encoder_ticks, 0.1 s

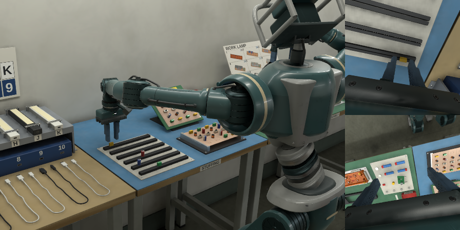R joints 129 76 -93 120 -63 115 -130, 311 -332 309, 0 0 -100, 0 100 0, 110. L joints 90 37 -106 58 -81 77 -160, 591 319 47, 0 0 -100, 0 100 0, 27. Torso joints 353. Base. Camera -688 1099 732, 71 -60 -37, -64 -77 3
3513,2913,994,3411,1334,3355,565,110,3073,2468,847,2703,1124,2926,224,27,353,0,0,2048

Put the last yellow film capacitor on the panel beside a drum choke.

3513,2913,994,3411,1334,3355,565,110,3069,2466,847,2695,1122,2922,219,27,353,0,0,2048
